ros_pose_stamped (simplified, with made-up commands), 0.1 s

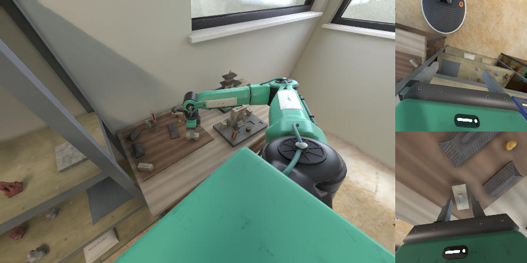R 511 -364 909, 0 0 -100, 71 -70 0, 44. L 316 279 1222, 0 0 -100, 0 100 0, 110. Base. Head -41 48. Camera 113 -52 1478, 50 -44 -75, -66 -75 0
right_pose: {position: {x: 0.5113, y: -0.3638, z: 0.9093}, orientation: {x: 0.923, y: 0.386, z: 0.000, w: 0.002}}
right_gripper: {position: 0.0443}
left_pose: {position: {x: 0.3157, y: 0.2791, z: 1.2218}, orientation: {x: 0.001, y: -1.000, z: -0.001, w: 0.002}}
left_gripper: {position: 0.1100}
base: {forward: 0.0000, left: 0.0000, turn_left: 0.000}
head: {pan: -0.718, tilt: 0.840}

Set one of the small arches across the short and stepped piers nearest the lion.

right_pose: {position: {x: 0.5114, y: -0.3635, z: 0.9069}, orientation: {x: 0.923, y: 0.386, z: 0.001, w: 0.002}}
left_pose: {position: {x: 0.3158, y: 0.2790, z: 1.2218}, orientation: {x: 0.001, y: -1.000, z: -0.001, w: 0.002}}
